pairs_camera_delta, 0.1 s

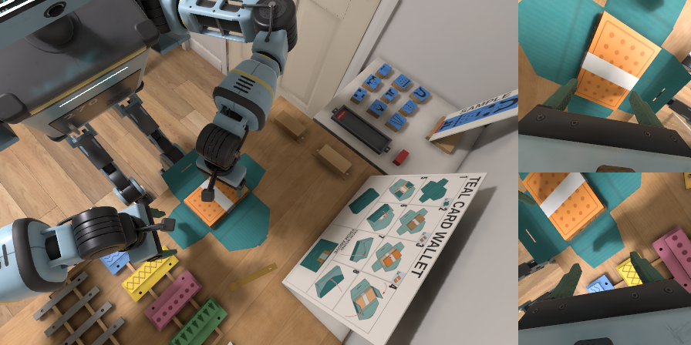R -229 149 650, 20 22 95, 39 88 -28, 88. L -98 31 723, -8 41 91, -87 -46 14, 94. Base. Camera 1510, 8 -41 -91

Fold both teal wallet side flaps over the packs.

R: position x=+2 y=-3 z=+7 rotation rx=-0.6 ry=+1.9 rz=+16.1 grip=-8 | L: position x=+21 y=-22 z=+10 rotation rx=+1.3 ry=-7.0 rz=-15.4 grip=-8 | base forward=+0 left=+0 turn_left=+0.0
